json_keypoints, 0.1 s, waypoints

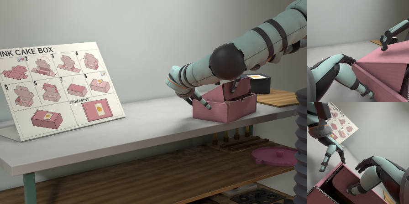R 423 138 116, 37 9 -92, 93 3 37, 49, tips 11 7 105, 18 68 105, 3 68 105. L 473 204 55, -28 -67 -68, -92 39 0, 81, tips 13 7 104, 17 -89 104, 3 -86 105. Base. Camera -455 1507 385, 65 -74 -20, -75 -66 -2
{"right": {"points": [378.8, 127.2, 227.2, 391.3, 137.5, 103.4, 455.0, 139.3, 129.1], "thumb": [11.4, 6.5, 104.8], "index": [17.9, 67.7, 105.3], "middle": [3.5, 68.0, 105.2]}, "left": {"points": [507.2, 284.5, 137.2, 426.8, 223.7, 54.9, 519.4, 184.2, 55.2], "thumb": [12.6, 6.7, 104.4], "index": [17.0, -88.8, 104.1], "middle": [3.3, -85.7, 105.4]}, "base": [0.0, 0.0, 0.000]}

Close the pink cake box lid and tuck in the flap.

{"right": {"points": [380.0, 127.1, 226.6, 402.3, 137.9, 106.6, 447.5, 139.2, 125.1], "thumb": [13.3, 16.0, 103.7], "index": [17.9, 67.6, 105.1], "middle": [3.4, 67.6, 104.8]}, "left": {"points": [507.4, 283.5, 136.4, 426.5, 223.0, 54.9, 517.4, 183.7, 54.1], "thumb": [12.6, 6.8, 104.5], "index": [18.0, -82.3, 106.1], "middle": [3.8, -85.2, 105.5]}, "base": [0.2, -0.9, 0.001]}
